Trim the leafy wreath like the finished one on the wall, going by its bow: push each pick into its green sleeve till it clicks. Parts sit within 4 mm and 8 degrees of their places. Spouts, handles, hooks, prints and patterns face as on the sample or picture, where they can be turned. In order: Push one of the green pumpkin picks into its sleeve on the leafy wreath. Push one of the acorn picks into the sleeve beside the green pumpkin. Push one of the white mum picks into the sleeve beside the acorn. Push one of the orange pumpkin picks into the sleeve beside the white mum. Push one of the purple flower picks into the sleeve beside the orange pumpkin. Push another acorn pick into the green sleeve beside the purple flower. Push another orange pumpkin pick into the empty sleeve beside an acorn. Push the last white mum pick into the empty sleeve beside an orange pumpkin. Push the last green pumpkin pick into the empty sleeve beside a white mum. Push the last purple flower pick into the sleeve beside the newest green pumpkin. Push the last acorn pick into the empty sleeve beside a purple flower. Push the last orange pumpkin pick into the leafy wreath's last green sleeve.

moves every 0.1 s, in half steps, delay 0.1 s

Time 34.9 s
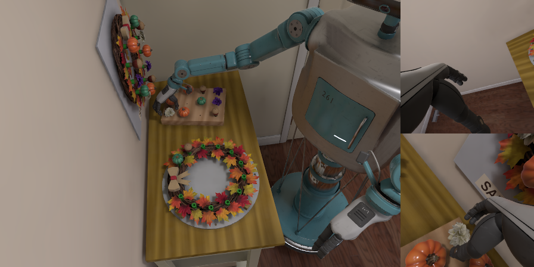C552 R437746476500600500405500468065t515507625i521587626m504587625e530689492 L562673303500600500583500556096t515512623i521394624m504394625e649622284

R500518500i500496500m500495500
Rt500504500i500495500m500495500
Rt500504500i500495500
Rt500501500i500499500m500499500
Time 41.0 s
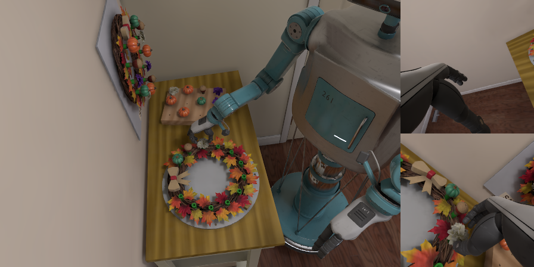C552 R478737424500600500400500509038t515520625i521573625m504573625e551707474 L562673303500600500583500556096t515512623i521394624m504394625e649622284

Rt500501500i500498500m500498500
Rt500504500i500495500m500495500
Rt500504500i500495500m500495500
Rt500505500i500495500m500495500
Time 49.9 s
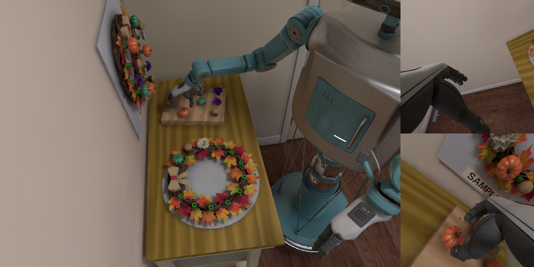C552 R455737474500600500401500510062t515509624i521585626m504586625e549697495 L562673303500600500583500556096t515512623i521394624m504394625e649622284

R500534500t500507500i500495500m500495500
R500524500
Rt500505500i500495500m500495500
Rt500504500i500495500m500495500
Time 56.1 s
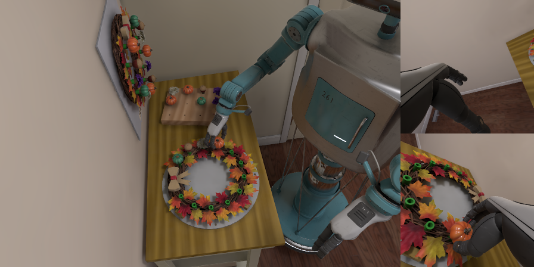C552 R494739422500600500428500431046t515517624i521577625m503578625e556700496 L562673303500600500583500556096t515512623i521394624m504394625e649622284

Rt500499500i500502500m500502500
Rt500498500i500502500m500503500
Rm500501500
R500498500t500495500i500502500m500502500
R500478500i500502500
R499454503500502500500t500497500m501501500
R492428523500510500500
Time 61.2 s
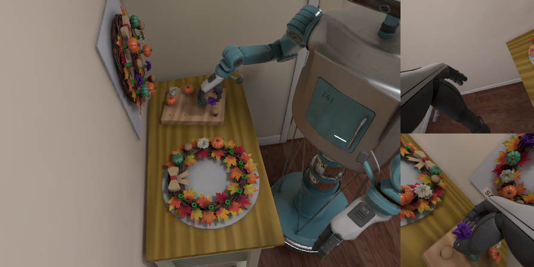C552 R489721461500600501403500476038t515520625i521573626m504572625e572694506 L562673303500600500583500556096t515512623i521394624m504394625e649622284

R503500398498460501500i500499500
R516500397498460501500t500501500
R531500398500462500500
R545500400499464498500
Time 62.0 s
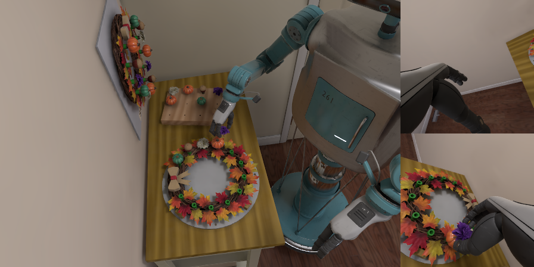C552 R503721420500600500427500432039t515519624i521573625m504573625e555699496 L562673303500600500583500556096t515512623i521394624m504394625e649622284

R529510466499490498500t500503500i500498500m500499500
R513506486t501507500i500495500m500498500
Rt501511499i500493499m500497499
Rt501509499i500494499
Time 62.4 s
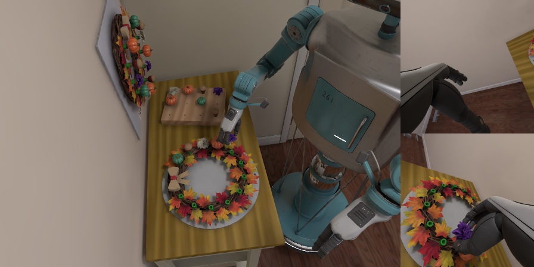C552 R508723414500600500431500427037t515521624i521573625m504573625e555701492 L562673303500600500583500556096t515512623i521394624m504394625e649622284

Rt500506499m500497499
R500504500t500503499i500497500m500499500
R500522500i500498500
R500542500t500502500
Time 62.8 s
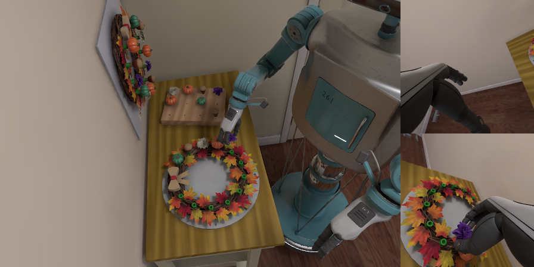C552 R508724414500600500431500428036t515521624i521572625m504572625e555701492 L562673303500600500583500556096t515512623i521394624m504394625e649622284

R501554502
R501558502t500501500i499499500
R500558500
R502550499m500501500
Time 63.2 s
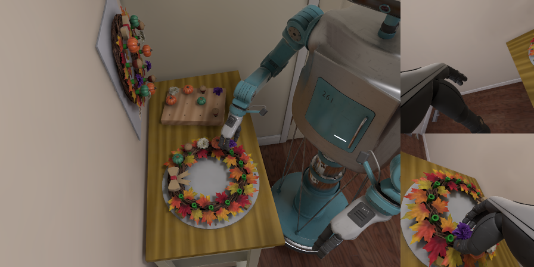C552 R508735414500600500431500427037t515520624i521572625m504572625e559701493 L562673303500600500583500556096t515512623i521394624m504394625e649622284

R500538500i500499500
R500526500t500501500
R500514500m500499500
hold
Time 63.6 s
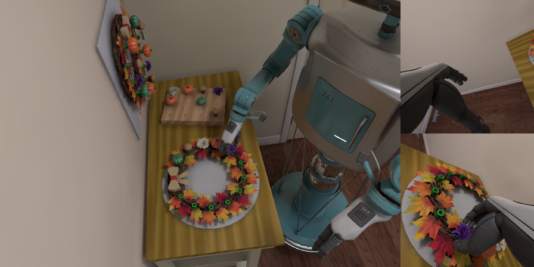C552 R508742414500600500431500427037t515521624i521573626m504573625e562702493 L562673303500600500583500556096t515512623i521394624m504394625e649622284

hold
Ri500499500
hold
Rt500499500i500501500m500501500
Rt500498500i500501500m500502500
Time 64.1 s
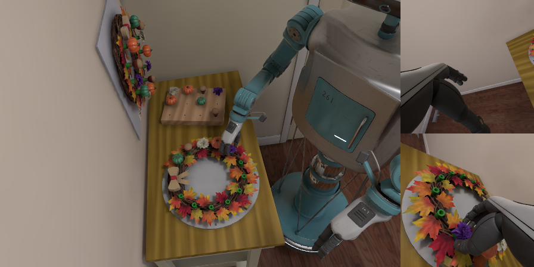C552 R508742414500600500431500427037t515521624i521573626m504572625e562702493 L562673303500600500583500556096t515512623i521394624m504394625e649622284

Rt500497500i500502500m500503500
Rt500497500i500503500m500503500
Rt500494500i500507500m500506500
Rt500496500i500505500
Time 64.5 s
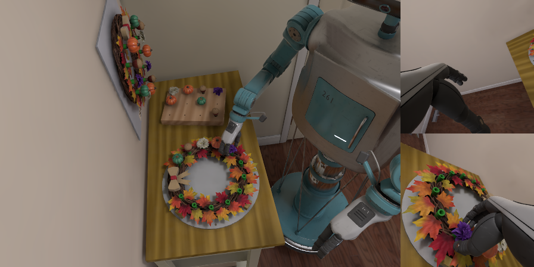C552 R508742414500600500431500428042t515518624i521575626m504575625e562702493 L562673303500600500583500556096t515512623i521394624m504394625e649622284

hold
hold
hold
R500490500
R500480500t500504500i500497500m500497500
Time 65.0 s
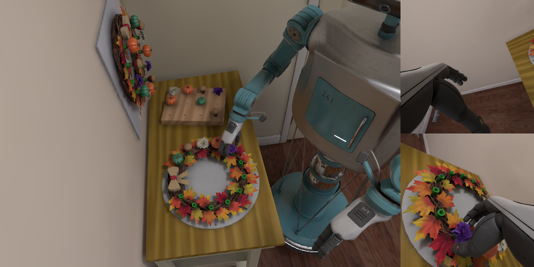C552 R508742414500600500431500428051t515514624i521580626m504580625e562702493 L562673303500600500583500556096t515512623i521394624m504394625e649622284

R499474498t500510500i500491500m500492500
R499476498t500512500i500488500m500488500
R500484500t500503500i500498500m500499500
Rt501507499i500496499m500498499
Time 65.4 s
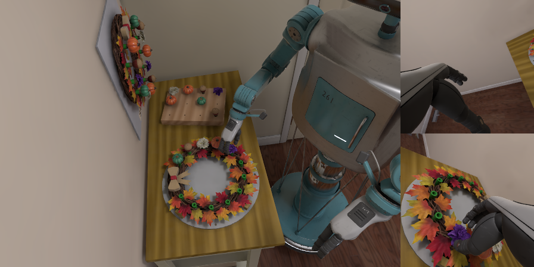C552 R508738414500600500431500428035t515522624i521572626m504573625e561702493 L562673303500600500583500556096t515512623i521394624m504394625e649622284

Rt500502500i500496500m500496500
Rt500501500i500496500m500497500
Rt500504499i500494499m500497500
Rt500503500i500496500m500497500
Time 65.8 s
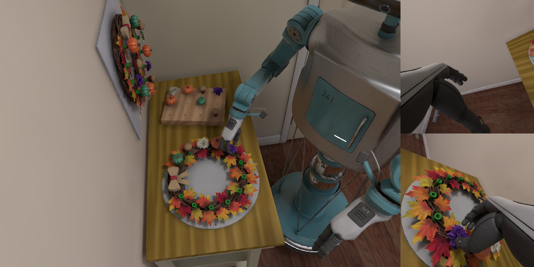C552 R508737414500600500431500428027t515526624i521568626m504569625e561702493 L562673303500600500583500556096t515512623i521394624m504394625e649622284

Rt500501500i500498500m500499500
Rt500503499i500497499m500498499
Rt500499500i500499500m500499500
Rt500502500i500498500
Rt500505499i500496499m500498500
Rt500498500i500501500m500501500
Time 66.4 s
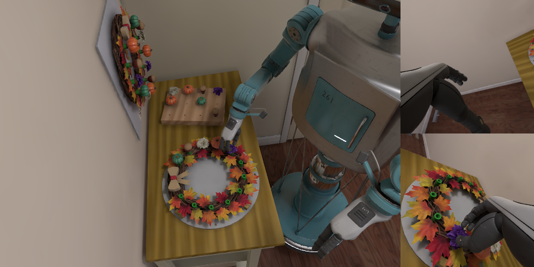C552 R508737414500600500431500428020t515529624i521563625m504566625e561702493 L562673303500600500583500556096t515512623i521394624m504394625e649622284

Rt500501500i500499500m500499500
R500502500t500498501i500503501m500498500
R500508500t500501500i500499500m500499500
R501516502t500505499i500497499m500498499
R502522503502500499500t500499500i500501500m500499500
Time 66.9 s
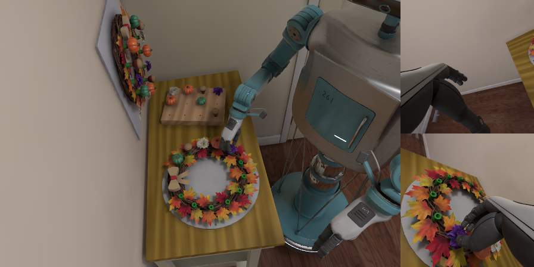C552 R508738414500600500431500428018t515530624i521562625m504564625e561702493 L562673303500600500583500556096t515512623i521394624m504394625e649622284

R503526505503500498500t500499501
R506530506504500495500i500502501m500501501
R507534508504500495500t501503500i500498500m500499501
R507534508t501505499i500496499m500499500
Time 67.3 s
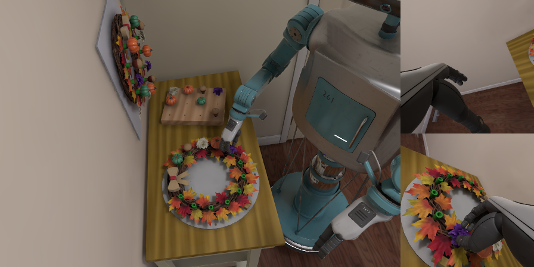C552 R507739414500600501431500428019t515530624i521563625m504565624e561702493 L562673303500600500583500556096t515512623i521394624m504394625e649622284

hold
hold
hold
R502516503501500497500t501503499i500497499m500499500
R500500500499500498500t501495501i500505500m500505501
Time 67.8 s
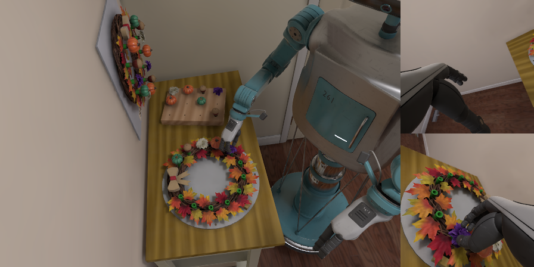C552 R507739415500600501431500428019t515531624i521563625m504566624e561702493 L562673303500600500583500556096t515512623i521394624m504394625e649622284

R500498500t500486501i500513500m500511501
R500498500t500483501i500516500m500513501
R500502500t500485500i500511500
R500504500t500493500
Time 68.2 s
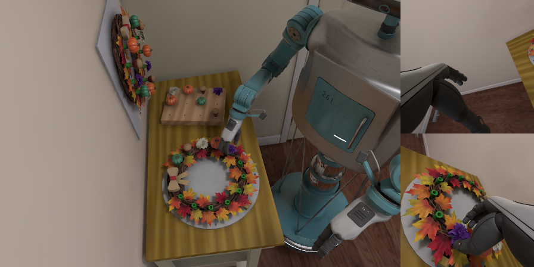C552 R507738415500600500431500428044t515518624i521576625m504577625e561702493 L562673303500600500583500556096t515512623i521394624m504394625e649622284

R499506498t500498500
R500510500
R500512500
R500514500
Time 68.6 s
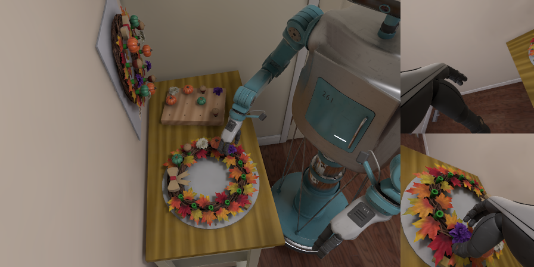C552 R507740415500600500431500428050t515514624i521579625m504579625e561702493 L562673303500600500583500556096t515512623i521394624m504394625e649622284

R500512500
R500510500
hold
hold
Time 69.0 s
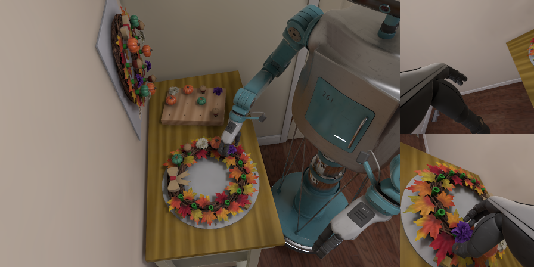C552 R507742414500600500431500428050t515514624i521579625m504579625e562702493 L562673303500600500583500556096t515512623i521394624m504394625e649622284

hold
Rt500506500i500495500m500495500
hold
Ri500499500m500495500
Rt500501500i500499500m500499500
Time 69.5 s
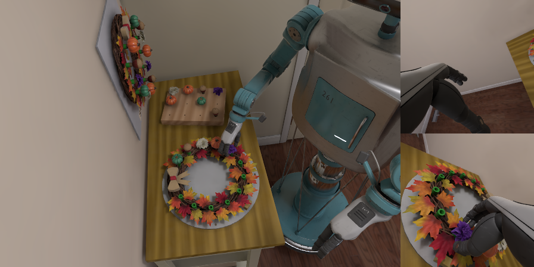C552 R507742414500600500431500428042t515519624i521576625m504575625e562702493 L562673303500600500583500556096t515512623i521394624m504394625e649622284

Rt500504499i500497499m500499499
Rt501508499i500494499m500498499
Rt501510498i500493499m500497499
hold
Ri499492499m500496499
Rt500509499m500495499
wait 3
R500498500
R500494500
R500492500t501510498i500492499
R497492499
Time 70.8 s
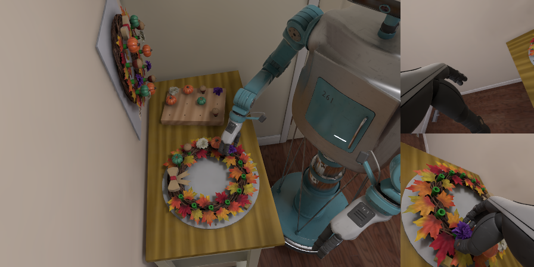C552 R507742415500600500431501428037t515522624i521574625m504573625e562702493 L562673303500600500583500556096t515512623i521394624m504394625e649622284

Ri500493499
R500496500t501508499i500494499m500497500
Rt500507499i500495499m500498500
Rt500506499
Rt500504500i500497500m500499500
R500500500t500502500i500498500
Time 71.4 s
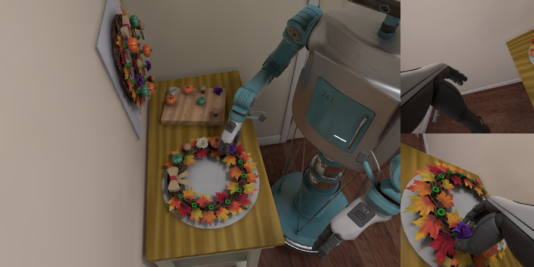C552 R507741415500600500431500428035t515522624i521573625m504572625e562702493 L562673303500600500583500556096t515512623i521394624m504394625e649622284

R500504500
R500506500t500501500i500499500m500501500
R500506500t500499500i500501500m500501500
Rt500499500i500502500m500502500
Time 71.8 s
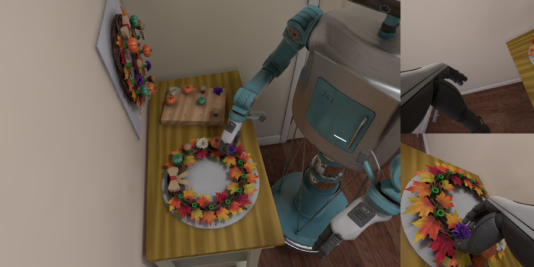C552 R507742414500600500431500428034t515522624i521572625m504571625e562702493 L562673303500600500583500556096t515512623i521394624m504394625e649622284

Rt500498500i500503500m500502500
Rt500498500i500503500m500503500
Rt500497500i500503500m500503500
Rt500496500m500503500
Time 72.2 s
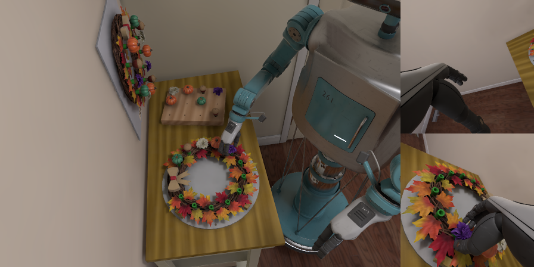C552 R507742414500600500431500428040t515520624i521575625m504574625e562702493 L562673303500600500583500556096t515512623i521394624m504394625e649622284

hold
Rt499497500
Rt500499500
R500488500t500497500i500502500m500503500
R500466500t500498500i500503500
R492440507498504501500
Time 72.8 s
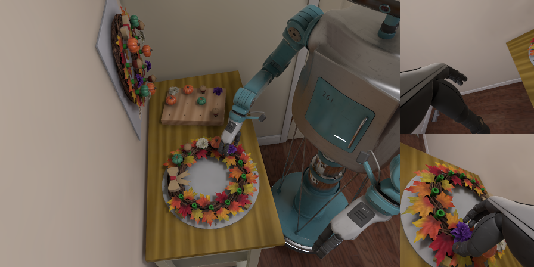C552 R507741415500600500431500428048t515515624i521578625m504578625e562702493 L562673303500600500583500556096t515512623i521394624m504394625e649622284

R479418516500512500500
R461408529500518500500t500503500i500498500m500499500
R447410541500522500500t501508500i500495500m500497500
R439420555500526500500t500502500i500499500m500499500
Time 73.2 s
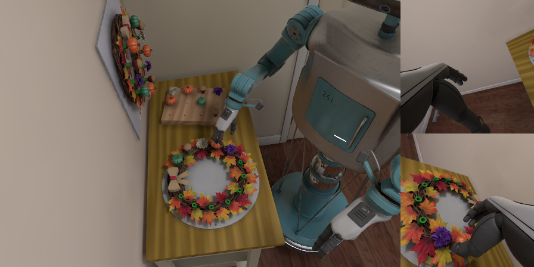C552 R502724419500600500425500434048t515515624i521579625m504579625e556701493 L562673303500600500583500556096t515512623i521394624m504394625e649622284

R439430568500528500500t500505500i500497500m500498500
R447442582502530499500t500498500i500501500m500499500
R456450593502532499500e496484525
R464460600500534500500i500501500
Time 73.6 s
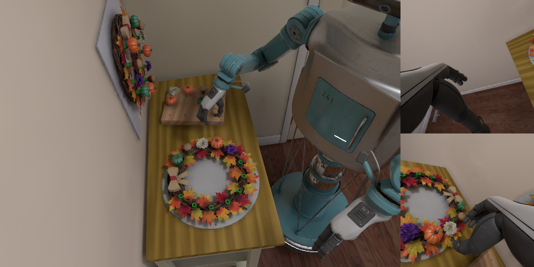C552 R490710434500600500413500451043t515519625i521576625m504577625e549696497 L562673303500600500583500556096t515512623i521394624m504394625e649622284

R470470606501536502500
R475484612503536501500
R479496615502536499500
R482510613502536499500
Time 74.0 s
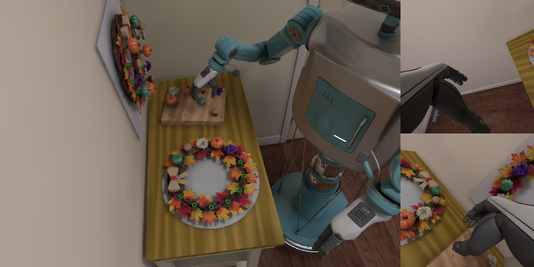C552 R484705456500600500403500474045t515517625i521577625m504577625e553694502 L562673303500600500583500556096t515512623i521394624m504394625e649622284

R484522612503536501500
R485534609503534501500
R487544605500534500500
R490554602500532500500
